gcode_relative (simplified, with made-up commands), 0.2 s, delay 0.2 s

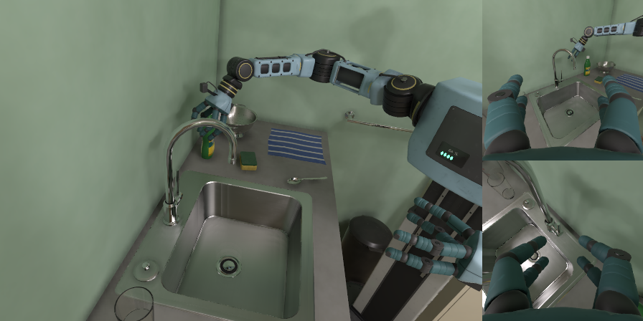R 529 -569 436, 61 6 -79, 5 -100 -3, 46, tips 18 -31 131, 19 31 131, -19 31 131, -19 -31 131. L 451 32 539, 24 -97 -7, -97 -23 -9, 112, tips 19 66 131, 19 -66 131, -19 -66 131, -19 66 131. Camera 917 133 891, -51 -64 -57, -82 56 10

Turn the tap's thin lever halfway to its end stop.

T1 G91 G1 X16.3 Y9.9 Z-24.9 A-0.2 B-0.6 C1.3 S46.1
